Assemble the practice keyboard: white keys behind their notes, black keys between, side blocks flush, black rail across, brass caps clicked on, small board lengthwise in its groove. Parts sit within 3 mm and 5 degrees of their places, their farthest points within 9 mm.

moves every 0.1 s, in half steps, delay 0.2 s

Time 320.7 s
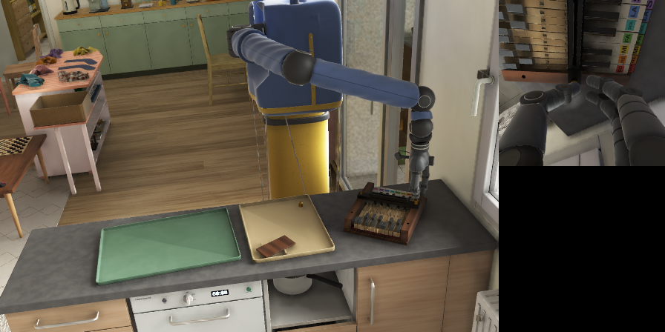C527 R635753672501600500548500588009t500486674i515517678m485518678e534634697

R503530510t500485507
R503522510t500485507e500510500
R503510508t500484507e496504498
R500498504t500484506
R495488494
R486490479
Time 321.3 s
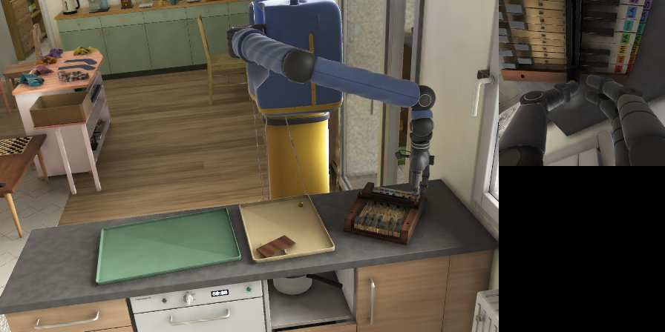C527 R635753673500600500548499588013t500482677i515517678m485518678e535632697

R481496474t500503499
R486506483t500510496
R494516497t500511496
R500522502
R500518502
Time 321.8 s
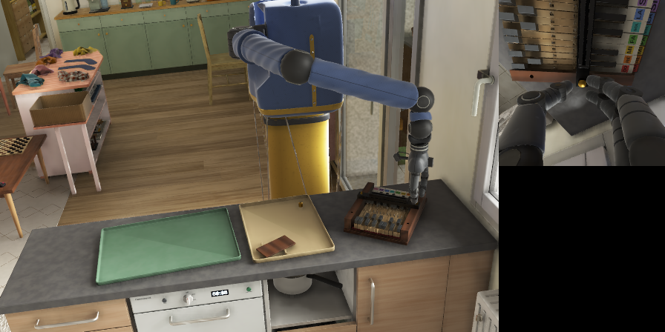C527 R633752668501600502548498588023t500472680i515517678m485518678e532632696

R500510502
hold
hold
Rt500505500i500495500m500495500
Rt500506500i500494500
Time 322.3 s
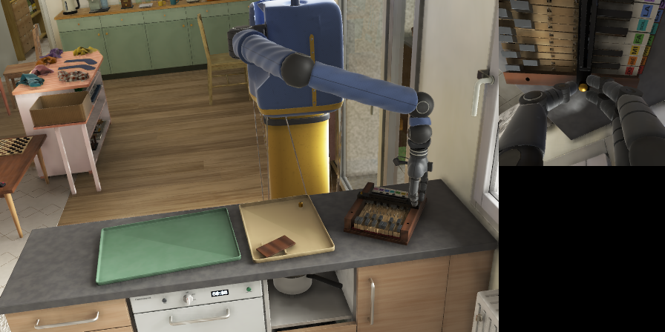C527 R633756668501600502547498588014t500481677i515517678m485518678e532635696

Rt500506500m500495500
Rt500501500i500494500m500494500
Rt500500499i500494500m500494500
R500494504t500504498i500498499m500499499
R500492502t500506498m500500499
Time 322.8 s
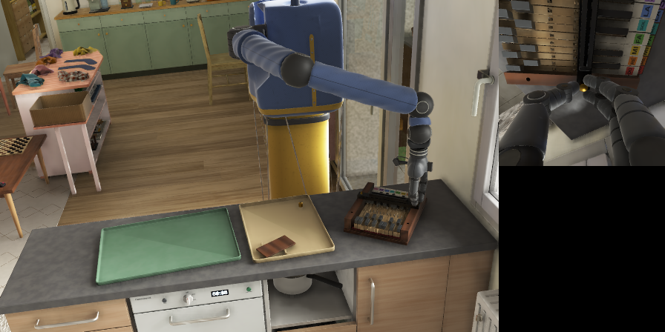C527 R632756668501600502547498588005t500484678i515511679m485512679e532635696

R500492502
R500494502
hold
hold
R500498504
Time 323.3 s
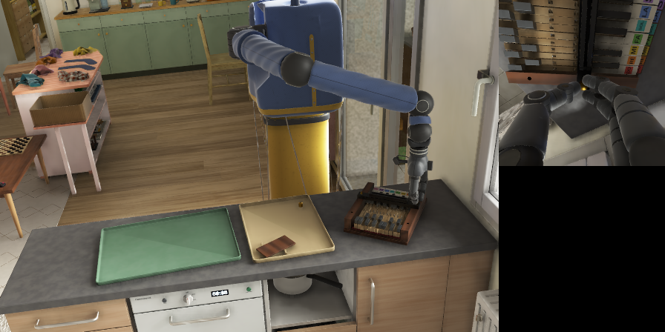C527 R632755668501600502547498588001t500487677i515510678m485512678e532634696

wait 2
Rt500500499i500502500m500501500
Rt500497500i500505500m500504500
Rt500494500i500507500m500505500
Rm500505500
Rt500496500
Rt500499500
hold
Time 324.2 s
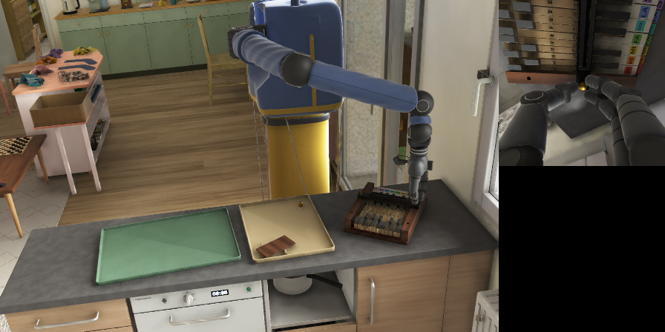C527 R633755668501600502547498588011t500482677i515516678m485516678e532634696

hold
R498484502
R494470505t500498500i500502500m500502500
R479458510
R460454518t500499500m500501500
R430470527e426470479
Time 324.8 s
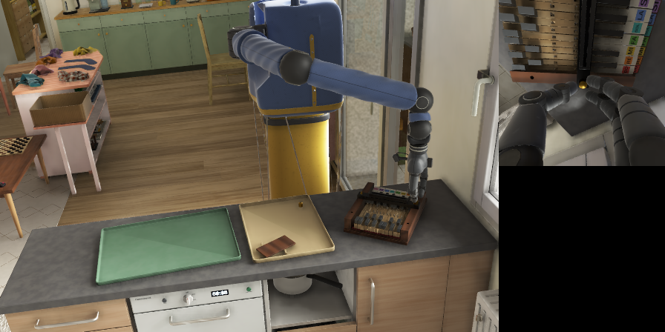C527 R632751669501600502547498588015t500480677i515518678m485518678e531633696

R403490536e416456480
R388500542e397460480
R380502546e388480481
R378504549e382496484
R380506546e386498489
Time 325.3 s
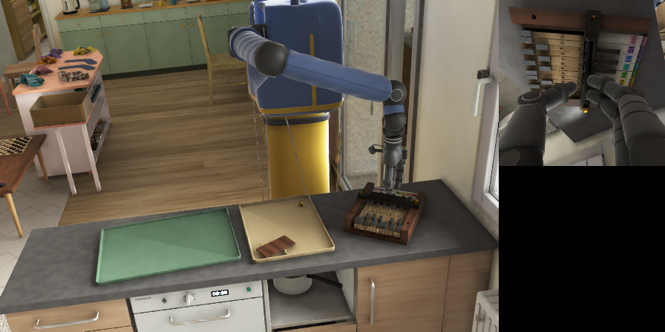C527 R612747675501600501547498588017t500480676i515519678m485519678e510622691

R380506546
R382506548
R382506548
R382504546e388498509
R382504546e391496515
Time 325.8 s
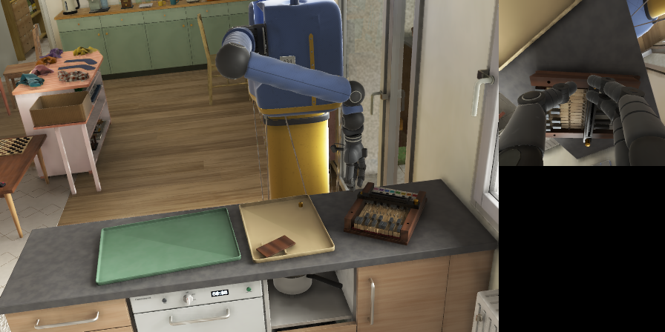C527 R580748687502600501547498588017t500480676i515519678m485519678e478620688

R382504546e392494521
R382506546
R386506544
R398524541
R421542532e424548522
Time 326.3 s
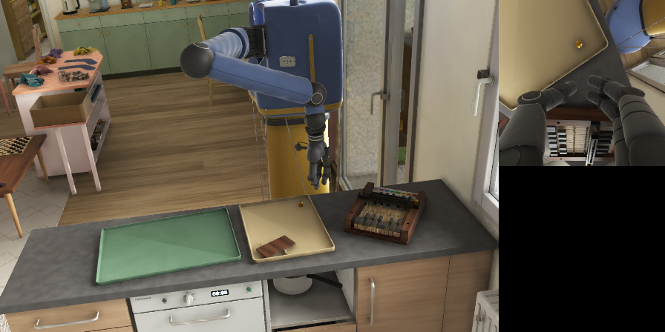C527 R544750700502600501547498588017t500480676i515519678m485519678e448619693

R456556519e457560510
R485560510e486552499
R500548504e502536496
R504532502e502528498
R502520504
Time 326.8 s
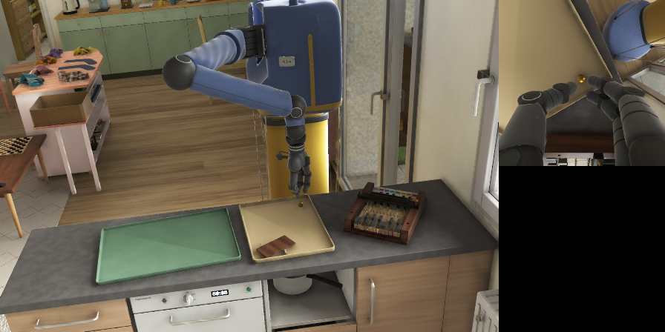C527 R529763706501600502547497588017t500480676i515519678m485519678e432629697

R500508502
R500502502
hold
R502498502
hold
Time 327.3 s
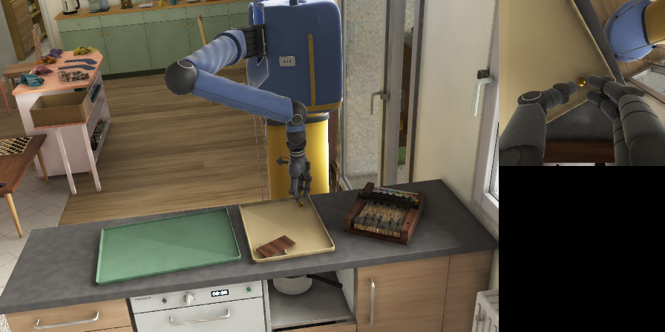C527 R529767706501600502547498588017t500480676i515519678m485519678e432634697

hold
hold
R504498502
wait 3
R502506500
R502514498
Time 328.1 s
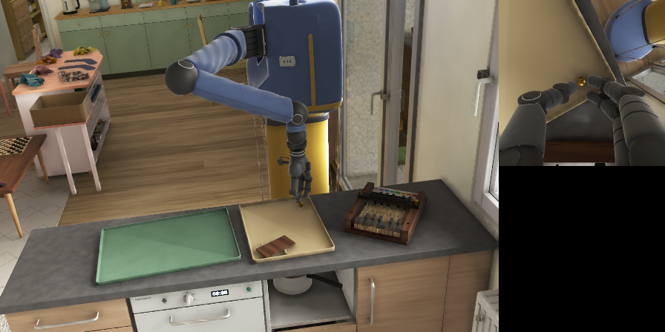C527 R530767706501600502547498588017t500480676i515519678m485519678e433634697

R502522498
R502524500
R502520504
R502514504
hold
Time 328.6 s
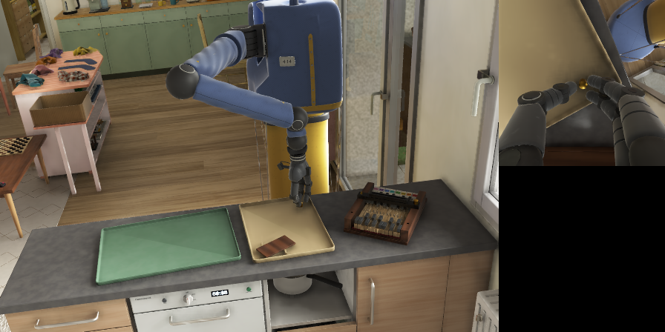C527 R530772705501600502547498588017t500480676i515519678m485519678e433637696

R502500502
Rt500504500i500496500m500496500
Rt500505500m500495500
Rt500505500i500496500m500495500
Rt500505500i500495500m500495500
Rt500505500m500495500
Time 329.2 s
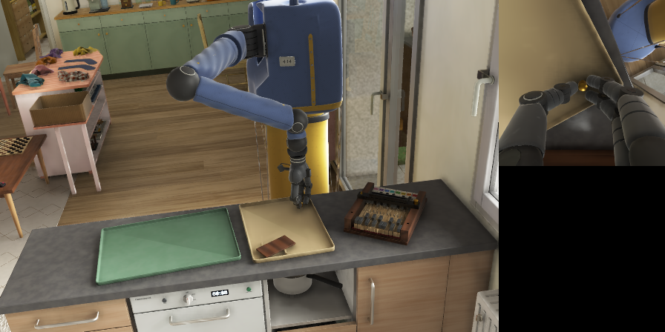C527 R530774705501600502547498588011t500483677i515516678m485516678e433639696

Rt500499500i500501500m500495500
Rt500501500i500499500m500499500
Rt500504498i500496499m500499499
Rt500507497i500494498m500498498
hold
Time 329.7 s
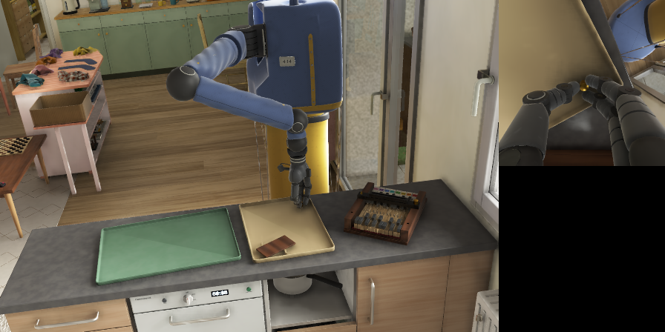C527 R530774705501600502547498588006t500485677i515515678m485511678e433639696

R502496502m500497499
R502488502
R502478502
R502468502i500495498
R502460504e496468502
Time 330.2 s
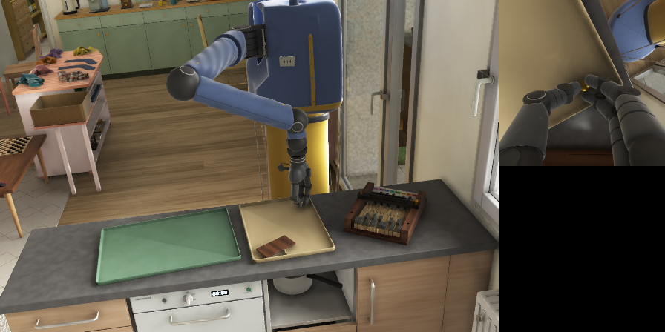C527 R530773705501600502547498588003t500487676i515514678m485511678e433639696

R502462504e496470504
R502468502i500494498
R500482502t500506498m500497499
hold
hold
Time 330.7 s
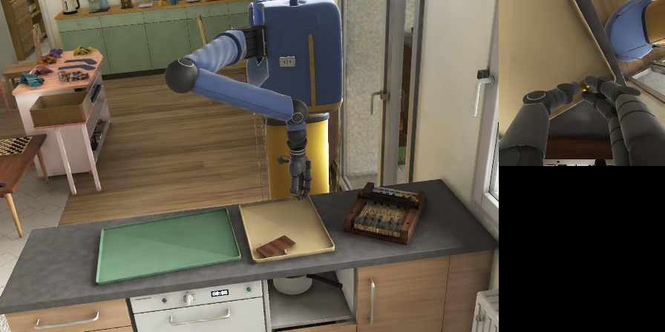C527 R530765705501600502547498588003t500487676i515514678m485511678e432632697

hold
R502484502t500506498i500493497
R502468502
R502450502
R508438501m500497499
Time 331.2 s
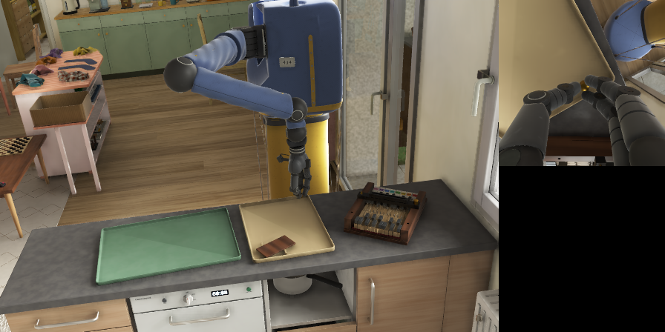C527 R530763705501600502547498588002t500487676i515514678m485510678e432631697

R538442496e528460495
R573456487
R602476480
R620490474
R626500473e618506472
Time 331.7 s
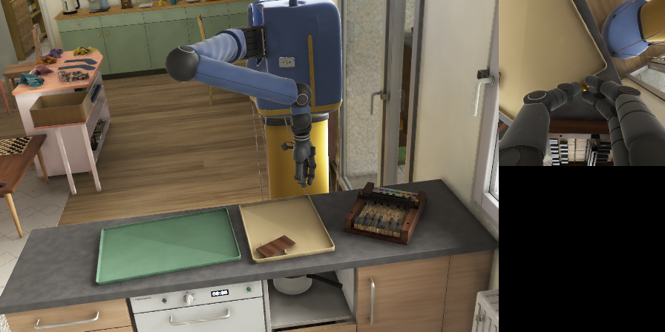C527 R537750704501600502547498588002t500487676i515514678m485510678e438621696

R624498475e618504478
R618496478e607508483
R606496479e593514488
R591500483e584514493
R575500486e568508497
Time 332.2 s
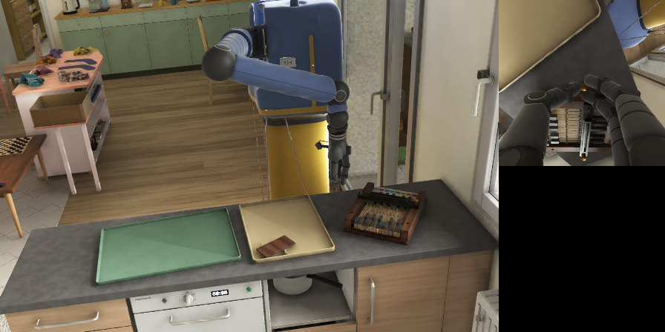C527 R569749696500600503547498588002t500487676i515514678m485510677e469622689

R553500489
R533502493
R518506498
R508506501
R504504502
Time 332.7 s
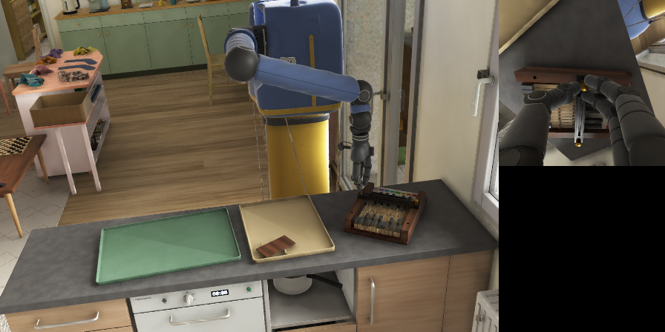C527 R587750692501600502547498588002t500487676i515514678m485510677e486624688

hold
hold
hold
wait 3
R500504502
R500508500
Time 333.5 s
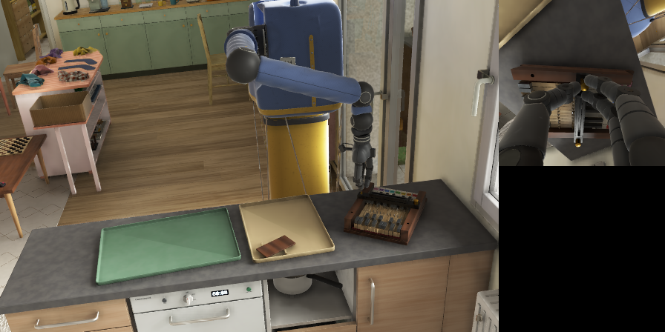C527 R588751692501600502547498588002t500487676i515514678m485510677e486625688

R500510500
R500510500
R500512502
R502514502
R502514504
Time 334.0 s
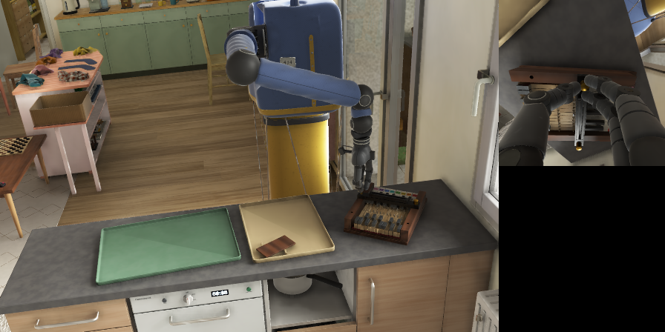C527 R587754692501600502547498588002t500487676i515514678m485510677e486626688

R502510502
R502504502
hold
hold
Rt500503499i500497499m500499500
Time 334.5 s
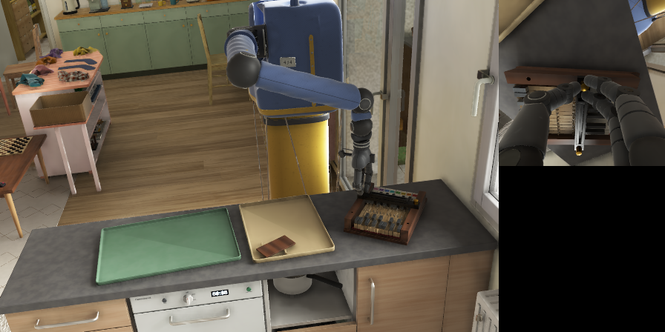C527 R588756692501600502547498588002t500487676i515513678m485510677e487629688

Rt500501500i500500501m500500501
Rt500498500i500502500m500502500
Rt500497500i500503500m500503500
Rt500496500i500504500m500505500
Ri500503500m500504500
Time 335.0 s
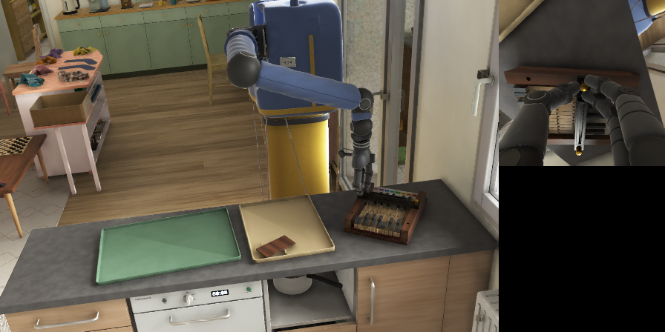C527 R588756692501600502547498588004t500486677i515514678m485510678e487629688

Rm500503500
Ri500499500m500503500
Rt500499500i500499500
hold
Ri500501500
Ri500501500
hold
R502492504
R502478504
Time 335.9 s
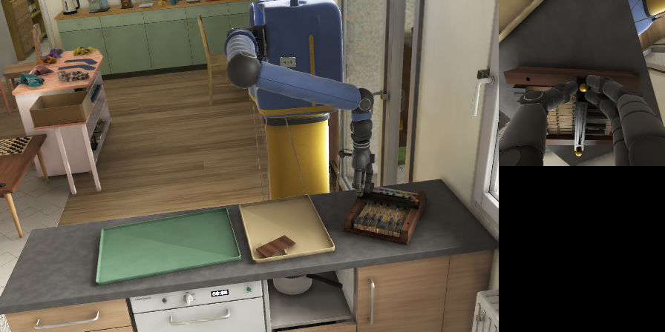C527 R588757692501600502547498588013t500481677i515517678m485517678e487629688

R505468512
R513472525
R517486530
R517502524
R510512515
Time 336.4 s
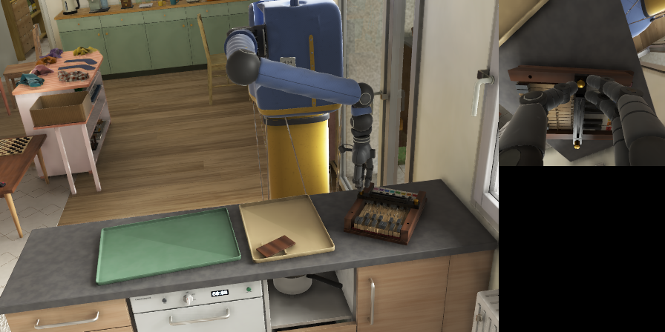C527 R588752694501600502547498588013t500481677i515518678m485517678e487626688

R503514508
R500514504
R500520504
R502526504e506516499
R502530504
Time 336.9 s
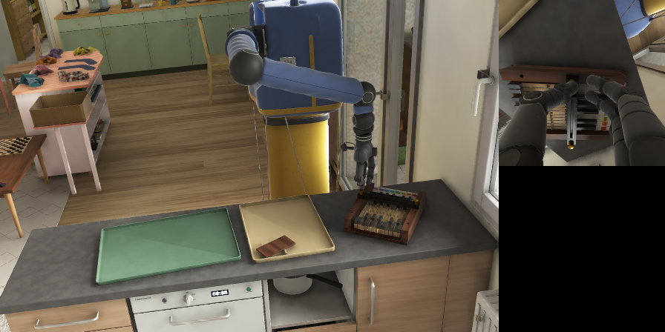C527 R590753697501600501547499588012t500482676i515518678m485517678e489627688

R503532506502500500500t500496502
Rt500495503
Rt500494504
Rt500493505
Rt500492506
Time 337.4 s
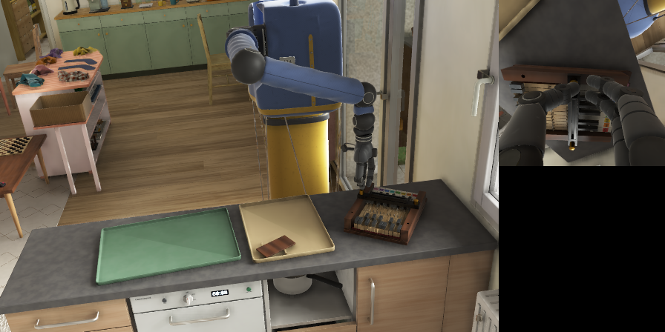C527 R590753696500600499548501588010t500485673i515518678m485517678e491626688

R503522508t500491507
R503512508
R500502504t500491506
R498494498t500491505
R491490487
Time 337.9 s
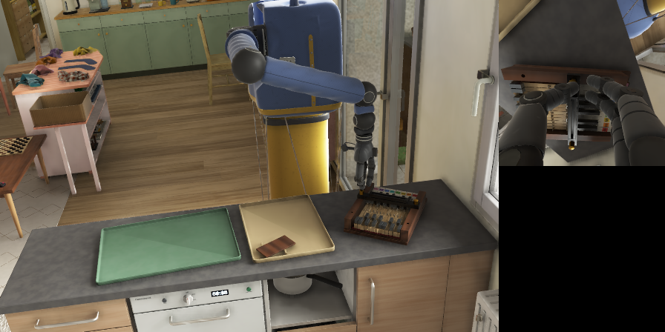C527 R590753697500600499547501588012t500483676i515518678m485517678e491626688

R483494474t500493502
R485502475t500503497
R495514490t500506496
R502522502
R504520504t500503498
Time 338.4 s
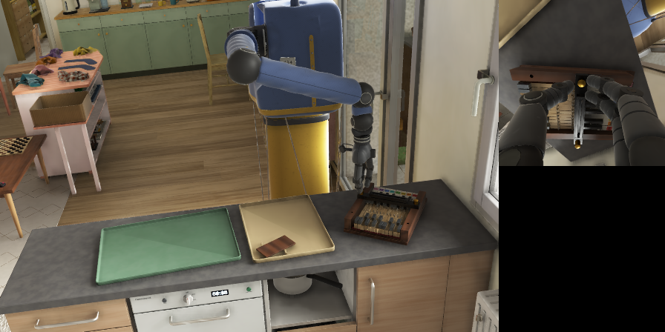C527 R588752692501600501547498588019t500475680i515518678m485517678e487626688

R502512502
hold
R500500502
Rt500504500i500496500m500496500
Ri500495500
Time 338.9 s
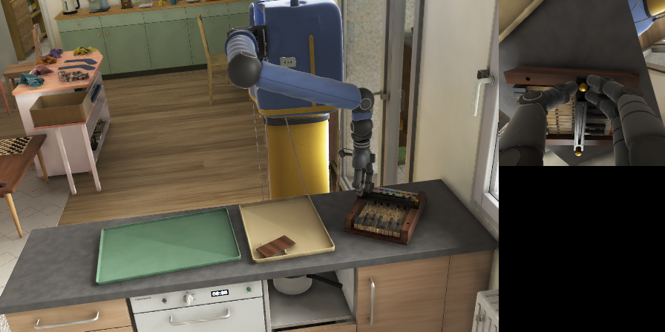C527 R588756692501600502547498588013t500481676i515518678m485517678e487629688

Rt500505500i500495500m500496500
Rt500499500i500495500m500495500
Rt500499500i500495500
Rt500501500i500499500m500500499
Rt500505499i500499499m500500499
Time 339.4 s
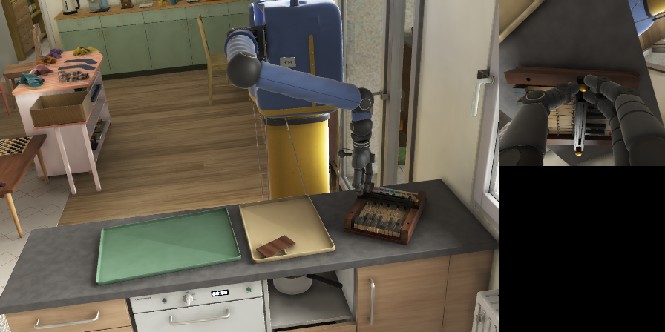C527 R587756692501600501547498588006t500484677i515512678m485512678e487629688

hold
Rm500499500
R502496504i500498499m500498500
R502492504
R502492504
R502492502
Rt500503499
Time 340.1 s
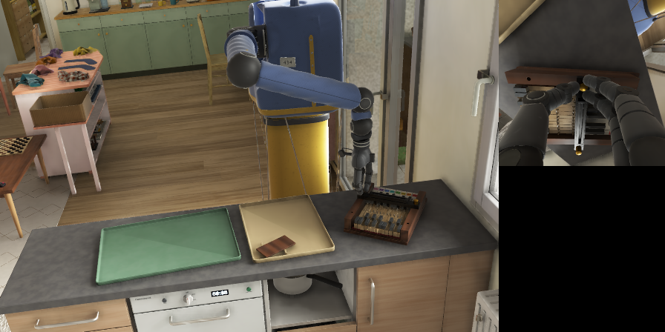C527 R587756692501600501547498588004t500485677i515511678m485512678e487629688

Ri500499500
Rt500502499i500499500m500499499
Ri500499500
Rm500499500
Rt500499500i500501500m500501501
Rt500496501i500505501m500505501
Rt500494501i500507501m500507501
Rt500494501i500507501
Ri500504500
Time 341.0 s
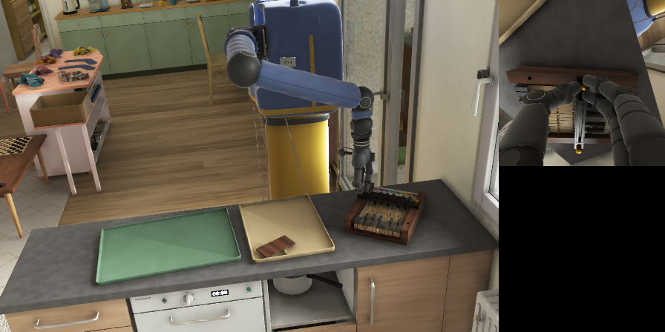C527 R588755692501600501547498588004t500485676i515512678m485512678e487628688

Rt500499500
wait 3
R502486504
R506474501t500499500i500501500m500501500
R523470492e516480502
R544476479
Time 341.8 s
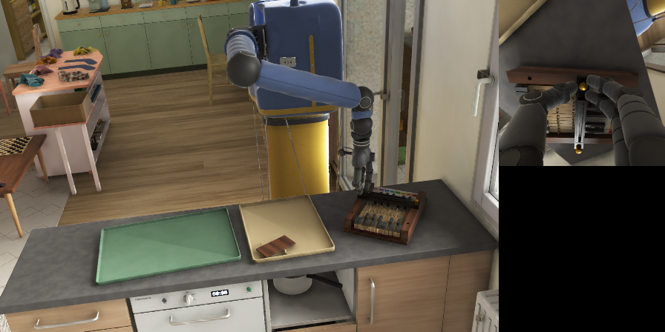C527 R588754692501600501547498588013t500481677i515517678m485517678e487628688

R571484467
R590494455
R601498448
R605498445e608508517
R601498447
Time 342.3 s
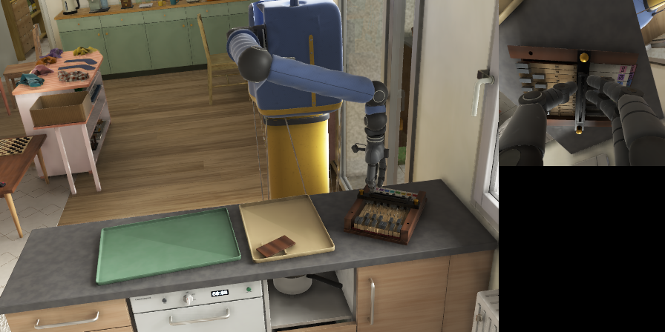C527 R599749686501600502547498588015t500480677i515518678m485518679e499625689

R594498454
R577498462
R561500470
R540506478
R523512488
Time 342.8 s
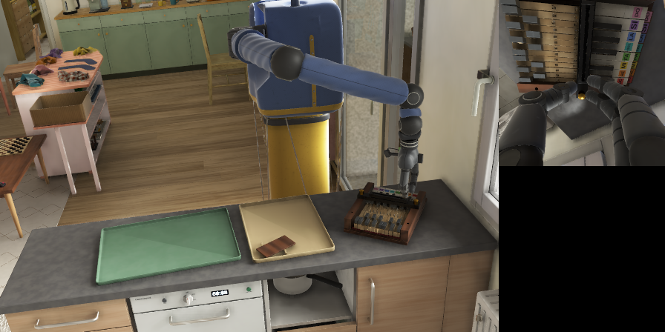C527 R626749671500600503547498588015t500480677i515518678m485518679e526628694

R510510495
R502506500
R498502502
hold
hold
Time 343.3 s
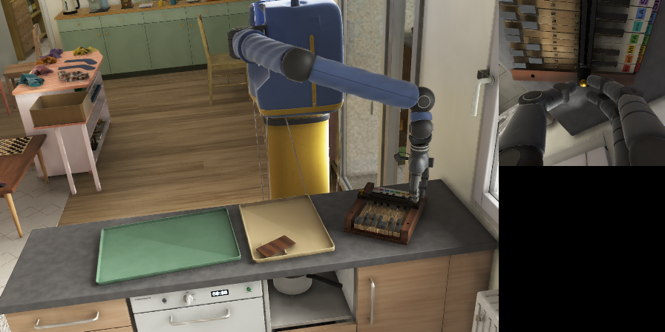C527 R633752668501600502547498588015t500480677i515518678m485518679e533630697

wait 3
R498498502
hold
hold
R498498504
hold
hold
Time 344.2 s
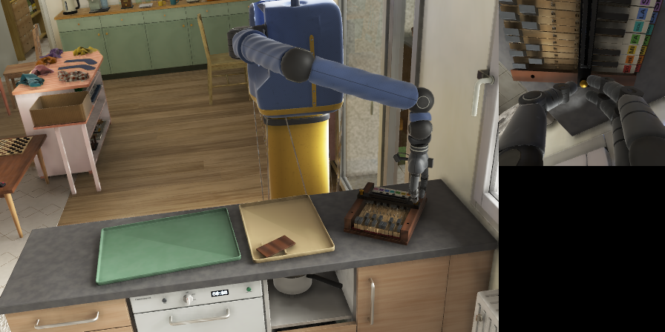C527 R633752668501600502547498588015t500480677i515518678m485518679e533631696

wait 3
R500506502
R500514504
R500516504
R500514504
hold
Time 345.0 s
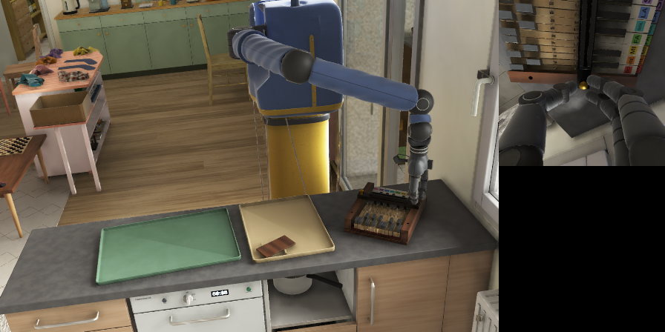C527 R633754668501600502547498588015t500480677i515518678m485518679e533632696

R498500502
Rt500505500i500496500m500495500
Rt500506500i500495500m500494500
Rt500506500i500495500m500494500
Rt500501500i500495500m500494500
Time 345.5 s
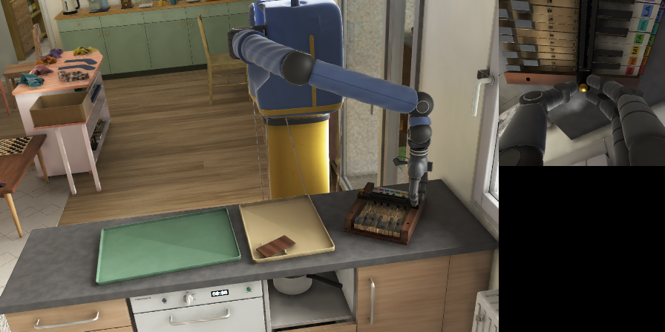C527 R633756668501600502547498588011t500482677i515517678m485516679e533633696

R500498502i500495500m500498499
Ri500495500
Rt500505498i500499499m500497498
Rt500506498i500499499m500496499
hold
R500494502i500498499
R500490504
R500490504
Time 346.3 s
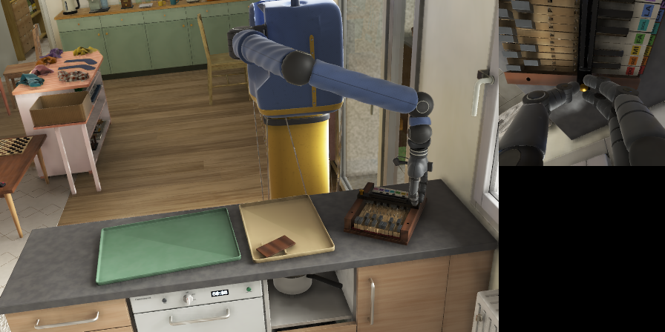C527 R632756668501600502547498588004t500485677i515512678m485512678e533633696

hold
Rm500498499
R500496502
hold
hold
